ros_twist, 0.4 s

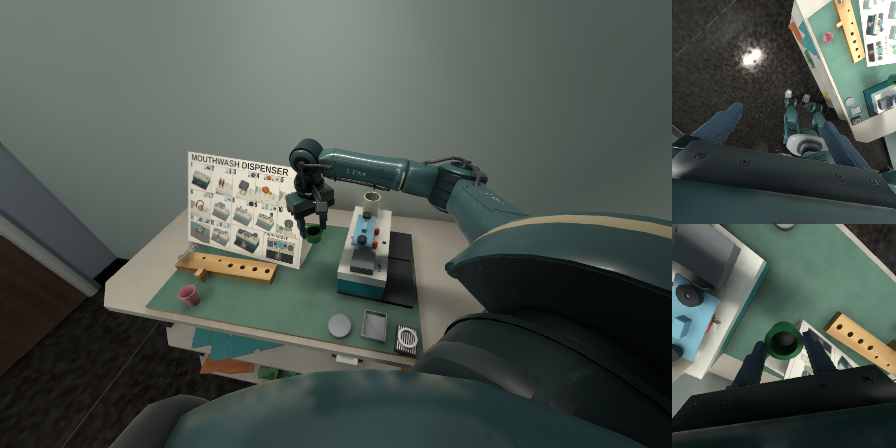R 499 -253 199, 1 0 -100, 0 100 0, 52. L 392 278 620, 0 0 -100, 0 -100 0, 110. Base. Head -35 42. Camera 98 -48 618, 61 -43 -67, -57 -82 0

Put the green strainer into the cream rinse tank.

right_twist: {linear: {x: 0.018, y: -0.201, z: 0.091}, angular: {x: 0.00, y: 0.01, z: 0.03}}
right_gripper: {position: 0.049}
left_twist: {linear: {x: 0.000, y: 0.000, z: 0.000}, angular: {x: 0.00, y: 0.00, z: 0.00}}
left_gripper: {position: 0.110}
cmd_vel: {linear: {x: 0.000, y: 0.000}, angular: {z: 0.000}}
head: {pan: 0.00, tilt: 0.00}
